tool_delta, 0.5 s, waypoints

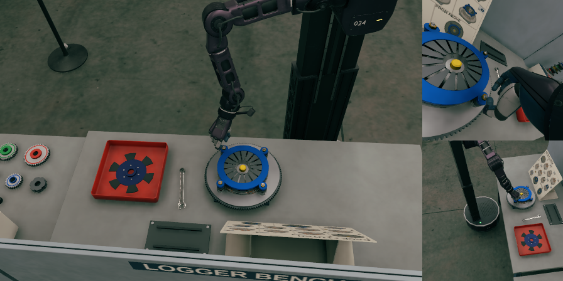R -44 1198 836, 0 100 0, -56 0 -83, 9, tips 14 24 91, 14 55 92, 6 37 62, -9 34 55, -18 33 50. Base. Camera 2170, -6 81 58, 100 7 0

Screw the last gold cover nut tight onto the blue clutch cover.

R500502527500500478501t500500500i500499499m500500500r500500499l500500500 B500500500
